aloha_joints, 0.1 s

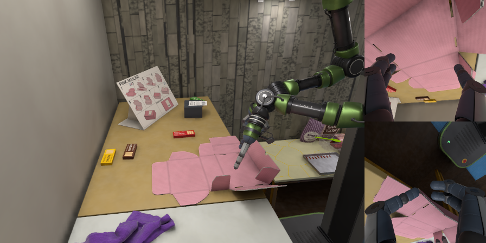R joints -3 -33 114 -34 -49 -114, 334 -251 52, 13 8 -99, -71 70 -4, 20, tips 0 -19 129, 12 18 130, -12 18 130. L joints -41 2 91 -42 -85 -73, 488 -19 91, 25 -16 -95, 52 85 -1, 120, tips 0 69 146, 12 -67 147, -12 -68 147. Torso joints 755. Base. Camera 809 766 643, -11 -90 -43, -99 14 -4
[-0.709, 0.039, 1.587, -0.736, -1.476, -1.274, 0.95, 0.000, 0.069, 0.146, 0.012, -0.067, 0.147, -0.012, -0.068, 0.147, -0.050, -0.572, 1.984, -0.593, -0.859, -1.990, 0.16, 0.000, -0.019, 0.129, 0.012, 0.018, 0.130, -0.012, 0.018, 0.130, 0.755, 0.000, 0.000, 0.000]

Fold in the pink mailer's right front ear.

[-0.710, 0.046, 1.489, -0.745, -1.408, -1.212, 0.95, 0.000, 0.069, 0.146, 0.012, -0.067, 0.147, -0.012, -0.068, 0.147, -0.053, -0.571, 1.934, -0.581, -0.775, -2.023, 0.16, 0.000, -0.019, 0.129, 0.012, 0.018, 0.130, -0.012, 0.018, 0.130, 0.755, 0.000, 0.000, 0.000]
